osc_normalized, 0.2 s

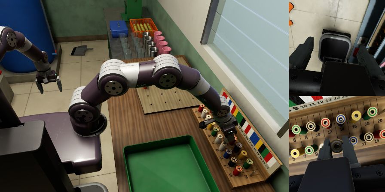R -29 -778 137, -6 -47 -88, -100 5 5, 25. L 514 51 55, 0 0 -100, 0 -100 0, 94. Base. Camera -461 -263 862, 71 -18 -68, -21 -98 5

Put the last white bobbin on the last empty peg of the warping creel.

[-0.271, -0.114, 0.002, -0.005, -0.024, -0.088, 0.55, -0.002, -0.001, 0.001, 0.000, 0.000, 0.000, -1.00, 0.000, 0.000, 0.000]
